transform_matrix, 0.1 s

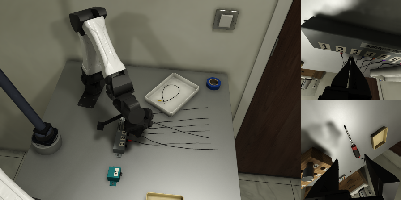R 346 -338 118, 40 28 -87, 10 93 34, 75. L 309 108 24, 49 8 -87, -15 99 1, 4. Camera 486 -525 948, -14 65 -74, 97 24 3
right matrix: -0.911 0.099 0.399 0.346 0.224 0.934 0.280 -0.338 -0.345 0.344 -0.873 0.118; gripper: 0.075
left matrix: -0.859 -0.147 0.491 0.309 -0.124 0.989 0.078 0.108 -0.497 0.006 -0.868 0.024; gripper: 0.004

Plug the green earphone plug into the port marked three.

left matrix: -0.858 -0.146 0.492 0.307 -0.125 0.989 0.076 0.107 -0.498 0.004 -0.867 0.025; gripper: 0.000
